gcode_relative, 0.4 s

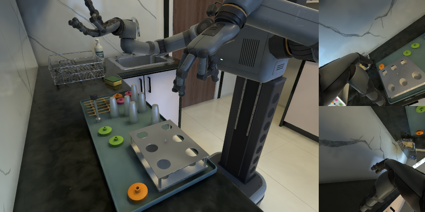R 686 -224 425, 65 13 75, 55 59 -59, 96, tips 17 -13 122, 29 106 123, 6 107 125, -13 40 67. L 546 177 267, 0 0 -100, -100 0 0, 96, tips 17 13 122, 29 -106 123, 6 -107 125, -13 -40 67. Base. Camera 851 463 428, -49 -73 -48, -82 57 -2

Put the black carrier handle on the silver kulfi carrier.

T1 G91 G1 X44.3 Y0.7 Z-44.3 A48.9 B25.2 C14.9 S96.0
